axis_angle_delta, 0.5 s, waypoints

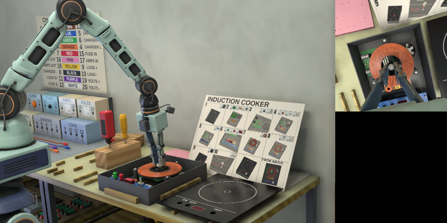R 440 -261 82, 12 0 -99, 0 -100 0, 18. Base. Camera -723 -1419 613, 71 67 -21, 67 -74 -7

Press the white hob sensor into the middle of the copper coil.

position: 0.0 0.0 -1.0; gripper: 0.9
